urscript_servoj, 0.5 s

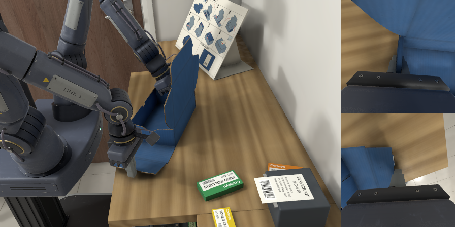R joints 8 14 6 122 -29 47 34, 360 -245 875, 0 2 -100, -27 -96 -2, 0. L joints -29 29 -19 120 -58 8 50, 490 113 872, 51 -14 -85, -26 -96 0, 10. Torso joints 453. Base. Camera 563 -882 1507, -10 82 -56, 99 6 -8
servoj([0.1341, 0.2439, 0.1069, 2.1261, -0.4991, 0.8239, 0.5913]) # right
rq_move(255) # right
servoj([-0.5083, 0.5097, -0.3365, 2.0922, -1.0163, 0.1477, 0.8710]) # left
rq_move(233) # left
set_torso([0.453])
set_base([0.000, 0.000, 0.0000])

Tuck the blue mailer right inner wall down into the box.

servoj([0.2380, 0.1714, 0.1792, 2.1030, -0.1349, 0.7975, 0.2812]) # right
rq_move(243) # right
servoj([-0.5881, 0.5445, -0.4416, 2.0995, -1.0571, 0.0738, 0.9384]) # left
rq_move(235) # left
set_torso([0.452])
set_base([0.000, 0.000, 0.0003])
